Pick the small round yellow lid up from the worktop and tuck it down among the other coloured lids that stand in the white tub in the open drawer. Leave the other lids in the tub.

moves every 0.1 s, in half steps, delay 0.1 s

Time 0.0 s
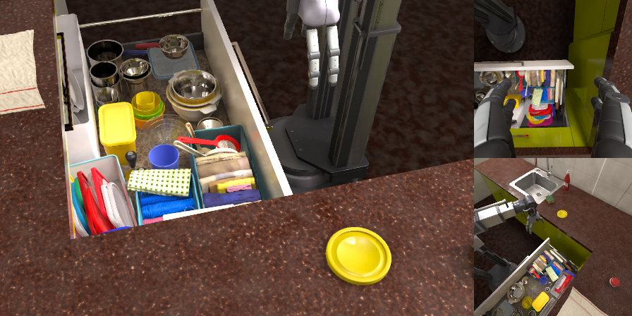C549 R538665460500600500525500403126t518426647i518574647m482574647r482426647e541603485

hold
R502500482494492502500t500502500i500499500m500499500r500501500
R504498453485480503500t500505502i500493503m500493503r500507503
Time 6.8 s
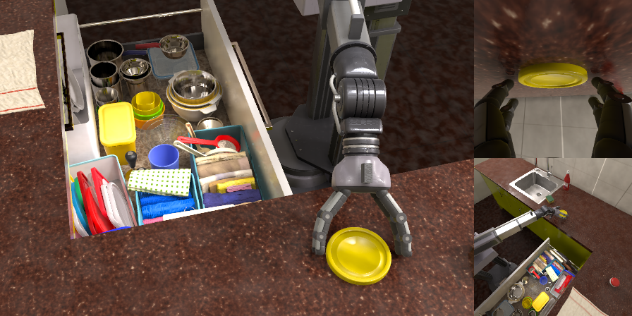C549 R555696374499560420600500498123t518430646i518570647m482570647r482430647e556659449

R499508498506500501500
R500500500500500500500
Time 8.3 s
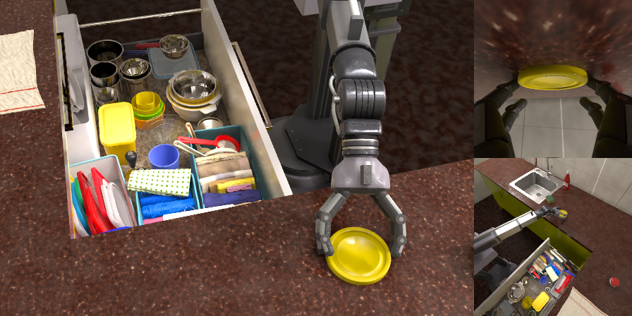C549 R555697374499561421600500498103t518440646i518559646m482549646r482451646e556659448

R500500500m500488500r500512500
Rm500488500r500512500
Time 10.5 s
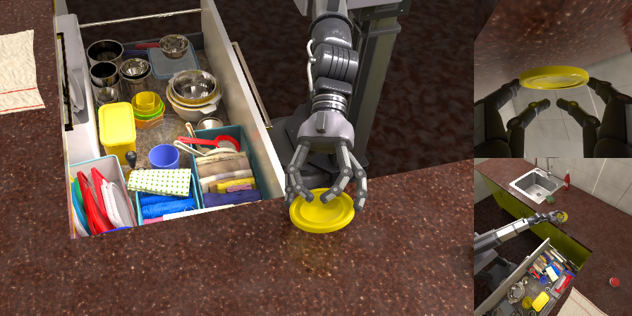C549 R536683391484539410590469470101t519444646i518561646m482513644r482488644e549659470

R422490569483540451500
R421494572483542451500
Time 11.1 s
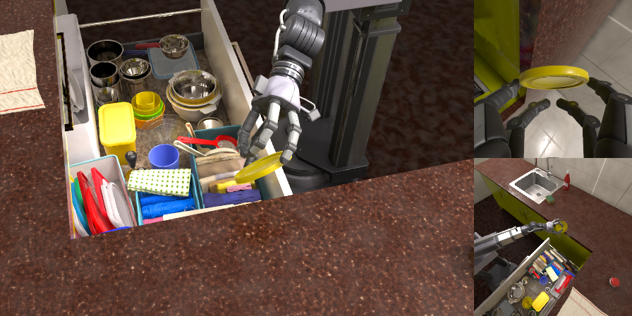C549 R509683416463538415538423449101t519444646i518561646m482513644r482488644e536659492

R429524569490542451500i501483501
R429530566492542450500i502483502
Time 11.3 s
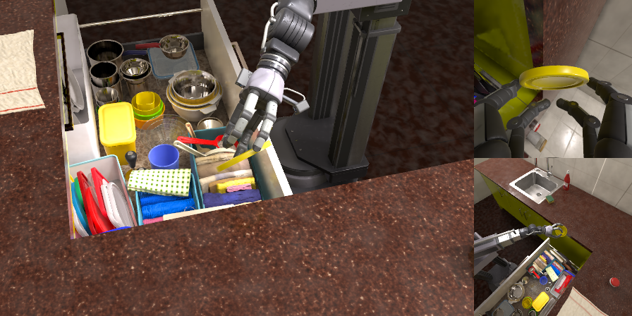C549 R501685423458542420516416448101t518444646i518561646m482513644r482488644e532659497

R429532566492544450500i502483502
R434530566490544451500i502483502
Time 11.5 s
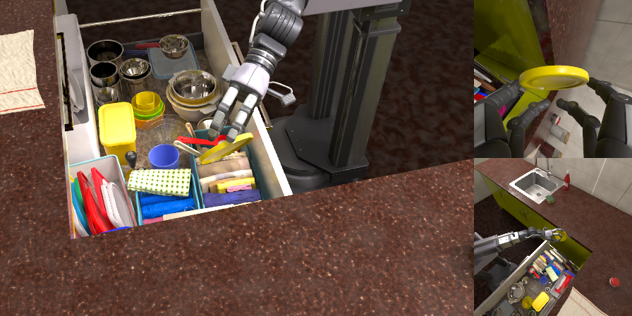C549 R495688428455547424498414449101t518444646i518561646m482513644r482488644e530659499

R435526567488546455500i502483502
R435522567485548457500i502483502
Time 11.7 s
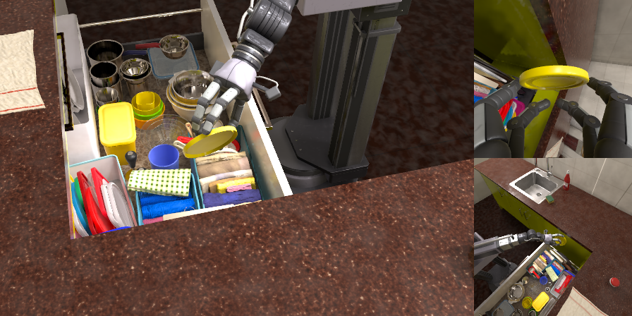C549 R486692437451553431470415457101t518444646i518561646m482513644r482488644e524659504

R438514565480548460500i502483502
R438510565476550463500i502483502
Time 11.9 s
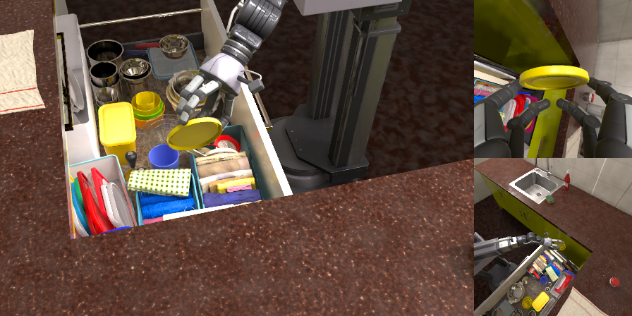C549 R480693444448556435451418469101t518444646i518561646m482513644r482488644e520659507

R436506566473550465500i502483501
R439502562471548469500i502483501
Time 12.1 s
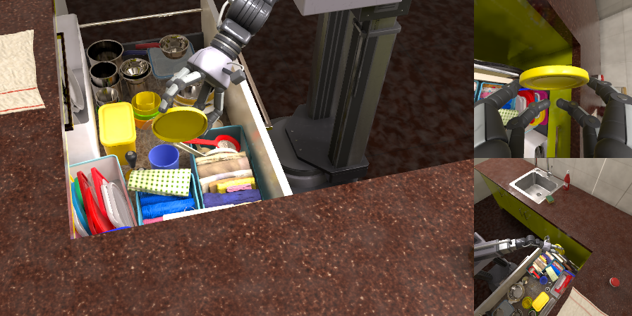C549 R475694449445557439440422482101t518444646i518561646m482513644r482488644e518659509

R439500562471550472500i502483501
R439500559469550473500i502483502
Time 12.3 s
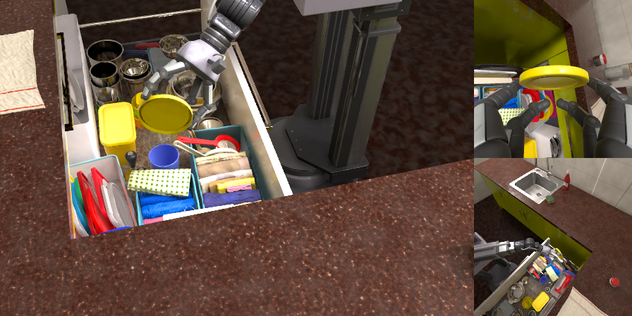C549 R466694458440557444428431507101t518444646i518561646m482513644r482488644e513659515

R441500558467548474500i502483502
R439500559466550472500i502483502
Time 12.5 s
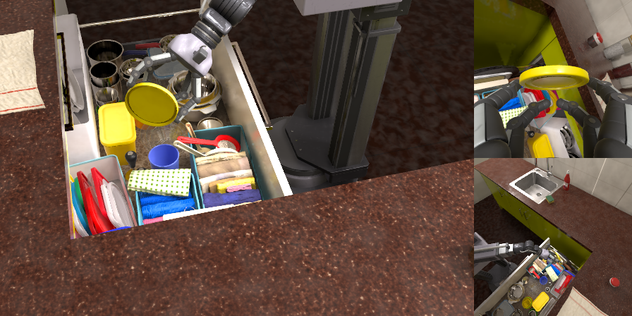C549 R461694462437557448425438522101t518444646i518561646m482513644r482488644e512659516

R438500558465550474500i502483502
R437500556464550476500i501483502
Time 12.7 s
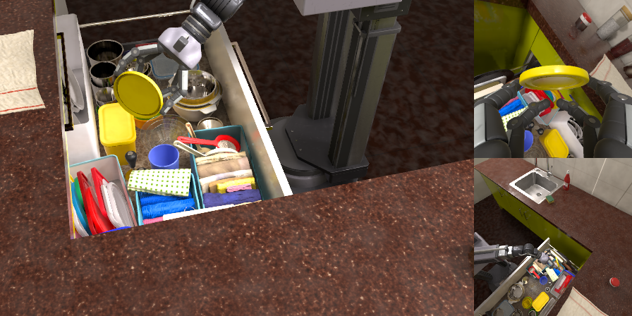C549 R453694470433557453426452548101t518444646i518561646m482513644r482488644e506659521

R437498556462550477500i501483502
R438498555464550479500i501483502
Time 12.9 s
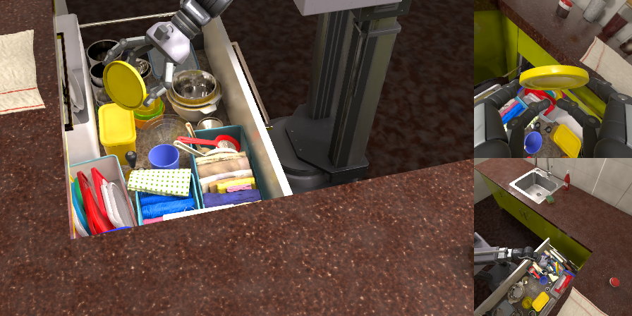C549 R447694476430557458433466566101t518444646i518561646m482513644r482488644e503659524

R436500555462550480500i501483502
R438500551463548482500i501483502
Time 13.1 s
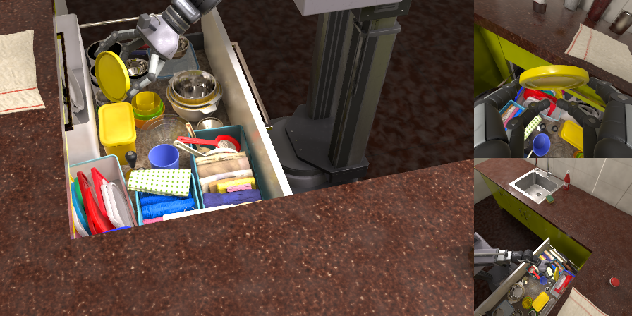C549 R441694481427557462441477577101t518444646i518561646m482513644r482488644e501659525

R448500541468540486500i501483502
R465500530477530492500i501483501
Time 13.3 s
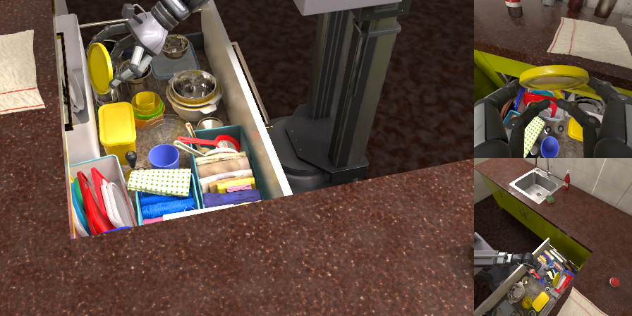C549 R435694486425557466454491588101t518444646i518561646m482513644r482488644e496659527

R480498516488516496500i501483501
Ri501483502
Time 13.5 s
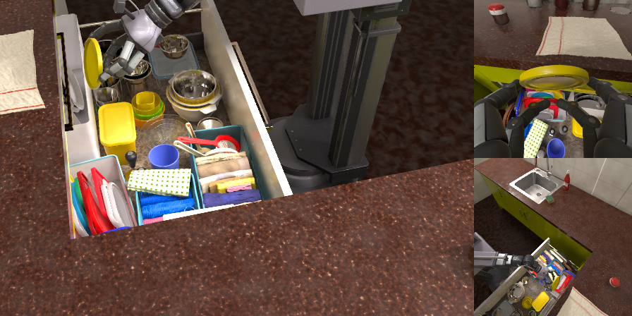C549 R431694489424557469462500593101t518444646i518561646m482513644r482488644e493659528

Ri501483502
Ri501483502
Ri501483502
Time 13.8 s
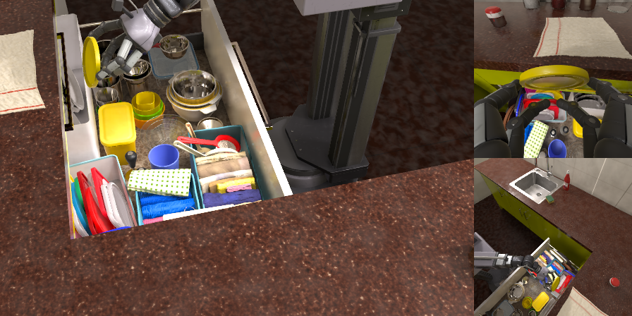C549 R431694489424557469463500593101t518444646i518561646m482513644r482488644e493659528

R500506500i501483502
R500514500i501483502
R500522500i501483502e499522498
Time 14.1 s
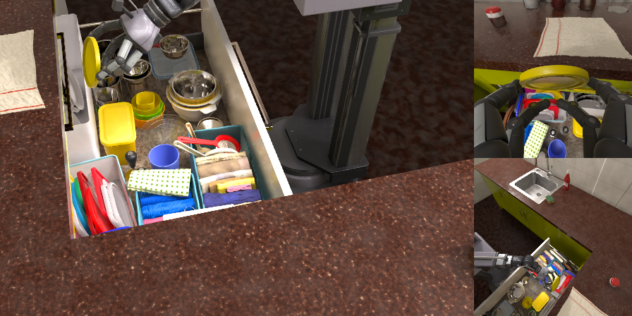C549 R431694489424557469462500593101t518444646i518561646m482513644r482488644e493659528

R500530500i501483502e500528497
R500538500i501483502e500538497
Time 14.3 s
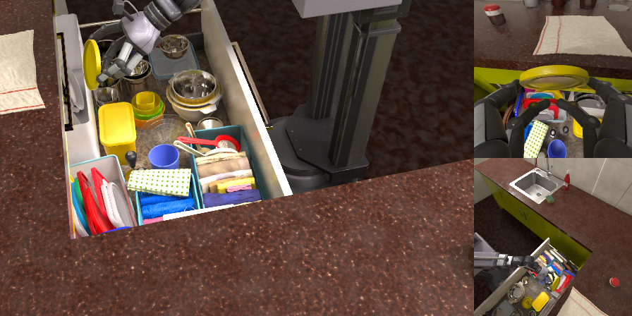C549 R431697489424557469462500593101t518444646i518561646m482513644r482488644e493662528

R500548500i501483502e498544497
R500554500i501483502e498546497
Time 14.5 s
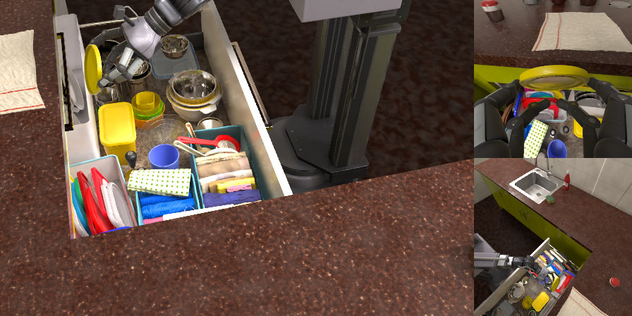C549 R431702489424557469462500593101t518444646i518561646m482513644r482488644e493668528

R500558500i501483501e495546496
R500558500i501483501e497546495
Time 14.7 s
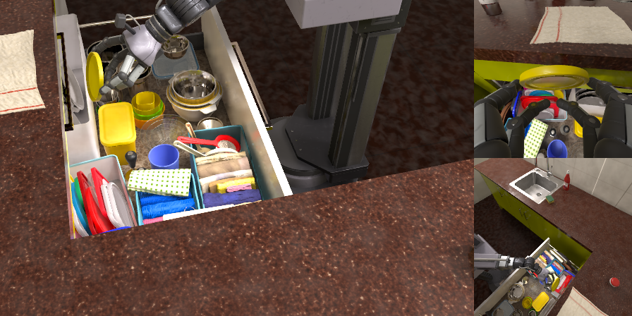C549 R431707489424558469462500593101t518444646i518561646m482513644r482488644e493673528

R500556500i501483502e498546497
R500554500i501483502e499546498
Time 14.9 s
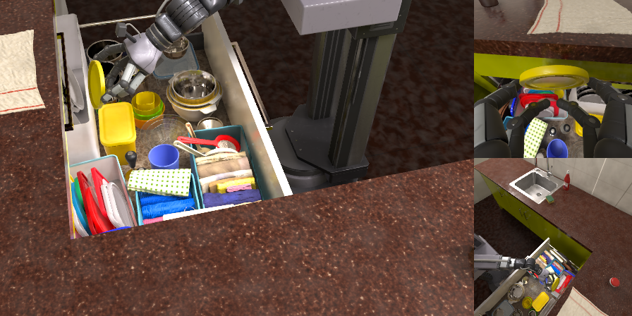C549 R431711489425558470462500593101t518444646i518561646m482513644r482488644e493675528

R500554500i501483502e499546498
R500554500i501483502e499546498
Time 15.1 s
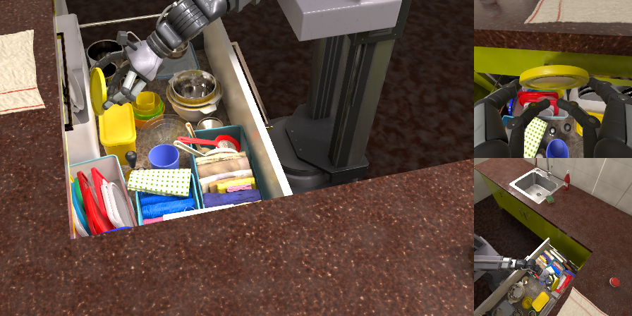C549 R431717489425558470462500593101t518444646i518561646m482513644r482488644e492683528

R500554500i501483502e499546498
R500554500i501483502e499546498
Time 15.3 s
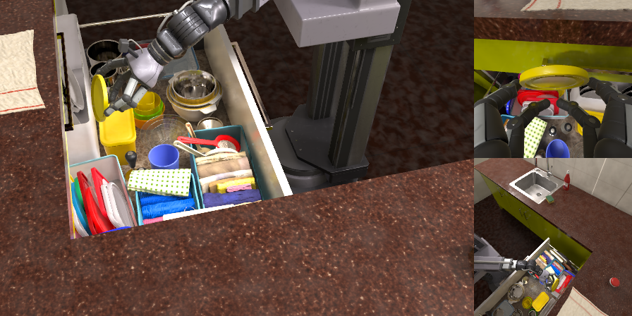C549 R431721489425558470462500593101t518444646i518561646m482513644r482488644e492685528

R500552500i501483502e499546498
R500552500i501483502e499546498
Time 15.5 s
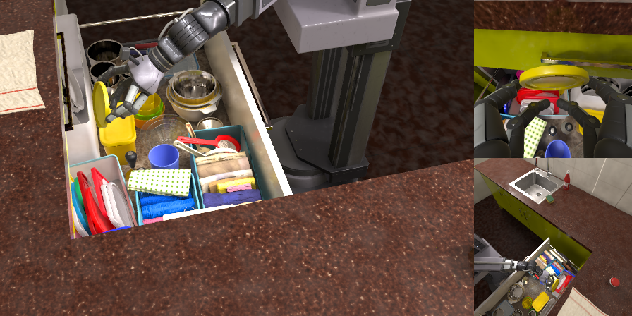C549 R431726489425558470462500593101t518444646i518561646m482513644r482488644e492690528

R500554500i501483502e499546498
R500554500i501483502e499546498
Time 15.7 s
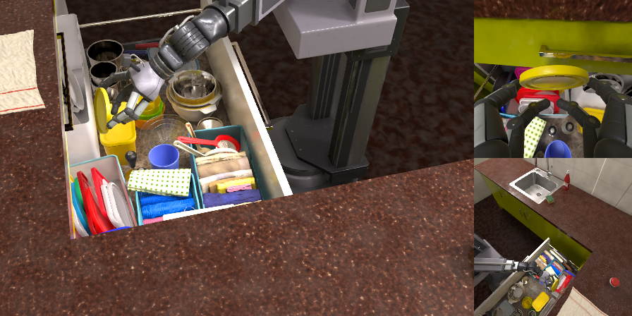C549 R431731489425558470462500593101t518444646i518561646m482513644r482488644e492695528

R500552500i501483501e499546498
R500554500i501483501e499546498
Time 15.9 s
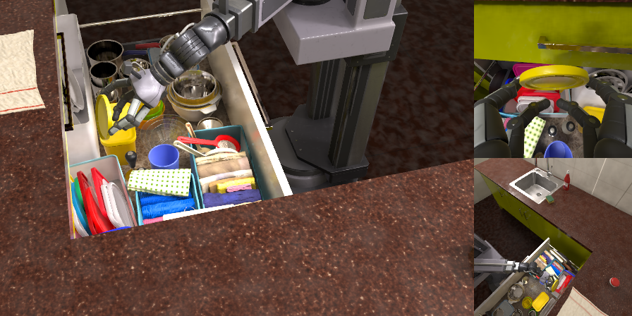C549 R431738489425558470462500593101t518444646i518561646m482513644r482488644e492703528

R500552500i501483502e500546497
R500552500i501483502e499546498
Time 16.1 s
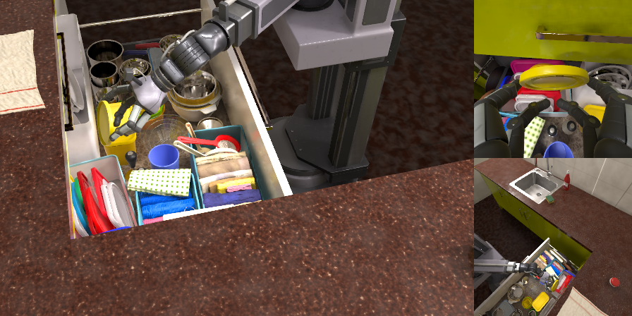C549 R431741489425558470462500593101t518444646i518561646m482513644r482488644e492706528

R500552500i501483502e499546498
R500554500i501483502e499546498
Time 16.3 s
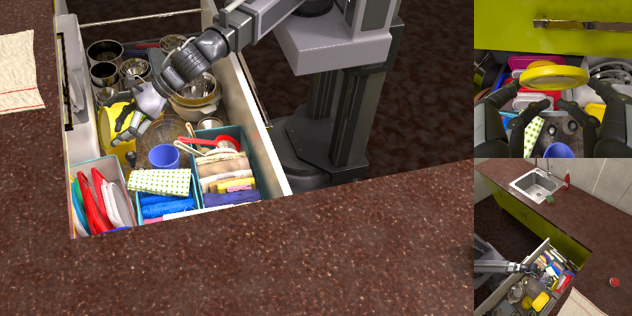C549 R431746489425558470462500593101t518444646i518561646m482513644r482488644e492710528

R500552500i501483502e499546498
R500554500i501483502e499546498
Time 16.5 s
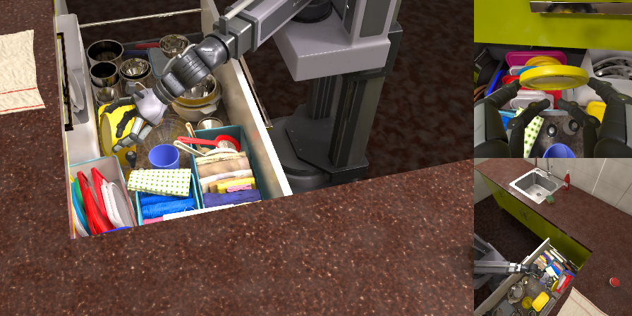C549 R431752489425558470462500593101t518444646i518561646m482513644r482488644e492718528

R500552500i501483502e500546497
R500546500i501483502e503546500
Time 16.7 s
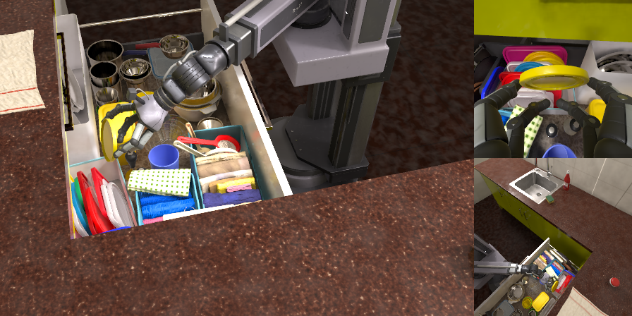C549 R431756489425558470462500593101t518444646i518561646m482513644r482488644e492720528

R500538500i501483502e506544501
R500526500i501483501e503530500
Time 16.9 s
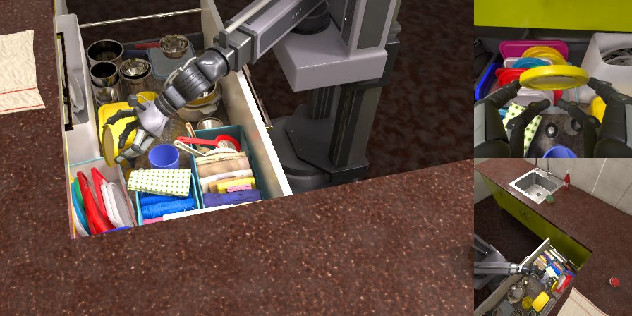C549 R431762489424557469462500593101t518444646i518561646m482513644r482488644e493728528

R500514500i501483501e502514499
Ri501483502
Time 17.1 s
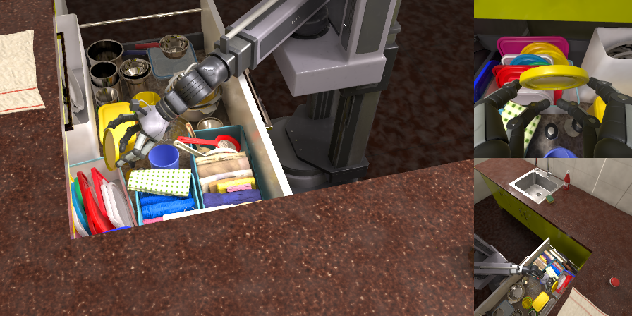C549 R431764489424557469463500593101t518444646i518561646m482513644r482488644e493729528

Ri501483502
Ri501483502
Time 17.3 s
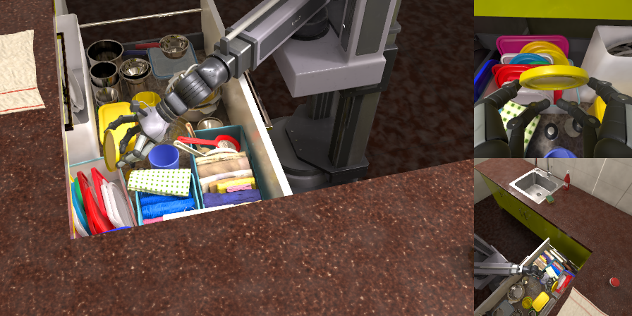C549 R431765489424557469462500593101t518444646i518561646m482513644r482488644e493730528

Ri501483502
Ri501483502
R500502500i501483502
R503506498500502497500i501483502
R505510497501502494500i501483502
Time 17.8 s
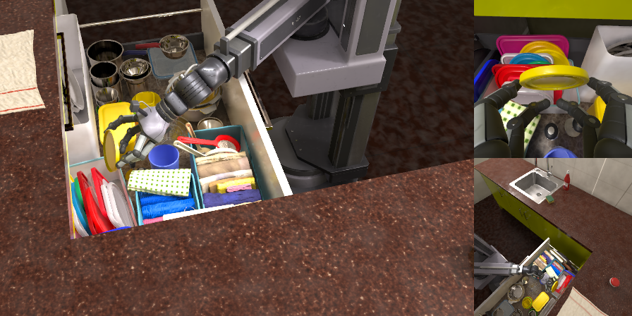C549 R431765489424557469463500593101t518444646i518561646m482513644r482488644e493730528

R507514495503502493500i501483502
R508518494505502489500i501483502
